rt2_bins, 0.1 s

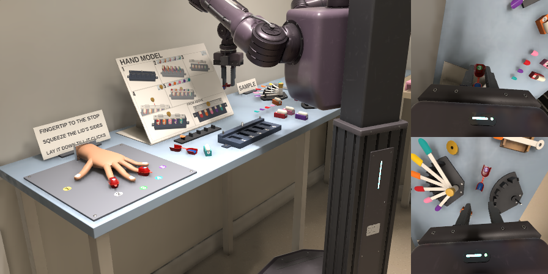R 508 -168 105, 0 0 -100, -75 -66 0, 40. L 554 121 105, 0 0 -100, -72 -69 0, 24. Base. Camera -978 825 493, 87 -34 -34, -37 -93 -3

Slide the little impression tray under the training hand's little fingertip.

0 133 115 128 128 129 107 162 128 128 128 128 128 128 207 128 128 128
